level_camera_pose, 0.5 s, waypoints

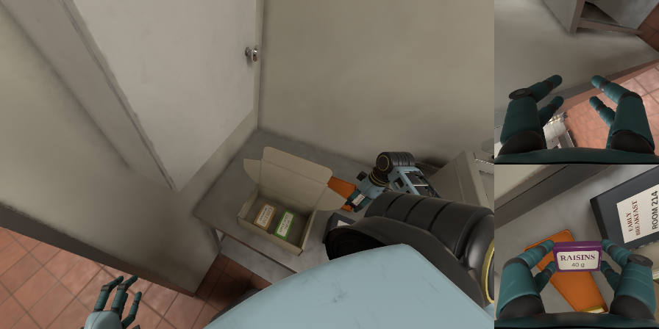R 420 629 345, -1 100 1, -79 0 -62, 63, tips 19 -38 130, 19 41 131, -19 42 131, -19 -37 131. L -318 597 59, -5 58 82, 4 82 -58, 40, tips 19 28 131, 19 -28 131, -19 -28 131, -19 28 131. Base. Head -31 50. Camera 753, 0 77 64, 100 0 0
R605657336499600501421500438063t500500500i500500500m500500500r500500500 L421649265495558582504582442040t500500500i500500500m500500500r500500500 B500500500 E500500

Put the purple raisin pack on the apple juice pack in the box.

R597655306500600500404500473048t500509499i500485499m500486499r500513498 L421649264495558582504582442040 E501500
